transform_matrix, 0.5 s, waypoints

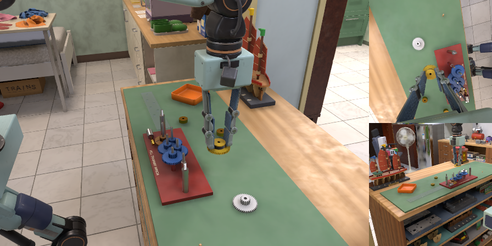R 578 -187 115, -1 0 -100, -100 0 1, 27. Base. Camera 378 -682 465, 21 83 -51, 97 -26 -2
matrix: 0.000 -1.000 -0.012 0.578 -1.000 0.000 -0.002 -0.187 0.002 0.012 -1.000 0.115; gripper: 0.027
base: 0.000 0.000 0.000

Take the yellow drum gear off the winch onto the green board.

matrix: -0.009 -1.000 -0.002 0.590 -1.000 0.009 0.001 -0.188 -0.001 0.002 -1.000 0.042; gripper: 0.019
